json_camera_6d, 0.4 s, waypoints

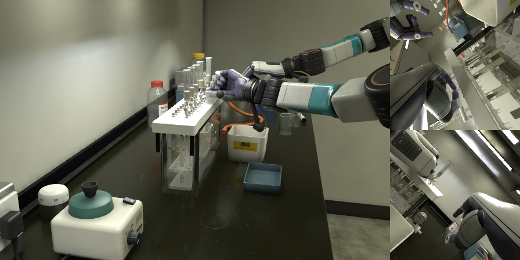R 157 -122 1282, -59 72 37, -80 -58 -16, 20, tips 15 20 122, 15 75 123, 6 36 87, -9 31 78, -18 32 70. L 21 -107 1126, -100 1 8, -7 36 -93, 0, tips 18 -39 104, 20 -53 103, 7 -33 73, -8 -29 66, -17 -31 59. Camera 441, 1 -96 -29
{"right": {"position": [0.157, -0.122, 1.282], "rotation": [-0.098, 0.395, -0.913, -0.802, -0.575, -0.163], "gripper": 0.020, "thumb": [0.015, 0.020, 0.122], "index": [0.015, 0.075, 0.123], "middle": [0.006, 0.036, 0.087], "ring": [-0.009, 0.031, 0.078], "little": [-0.018, 0.032, 0.070]}, "left": {"position": [0.021, -0.107, 1.126], "rotation": [0.032, 0.934, 0.355, -0.069, 0.356, -0.932], "gripper": 0.000, "thumb": [0.018, -0.039, 0.104], "index": [0.020, -0.053, 0.103], "middle": [0.007, -0.033, 0.073], "ring": [-0.008, -0.029, 0.066], "little": [-0.017, -0.031, 0.059]}}

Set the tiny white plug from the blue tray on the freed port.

{"right": {"position": [0.156, -0.122, 1.284], "rotation": [-0.100, 0.395, -0.913, -0.802, -0.575, -0.161], "gripper": 0.021, "thumb": [0.015, 0.020, 0.122], "index": [0.015, 0.076, 0.123], "middle": [0.006, 0.036, 0.087], "ring": [-0.009, 0.031, 0.078], "little": [-0.018, 0.033, 0.070]}, "left": {"position": [0.020, -0.107, 1.128], "rotation": [0.032, 0.934, 0.355, -0.070, 0.356, -0.932], "gripper": 0.000, "thumb": [0.018, -0.044, 0.101], "index": [0.021, -0.050, 0.100], "middle": [0.007, -0.033, 0.073], "ring": [-0.008, -0.029, 0.065], "little": [-0.016, -0.031, 0.059]}}
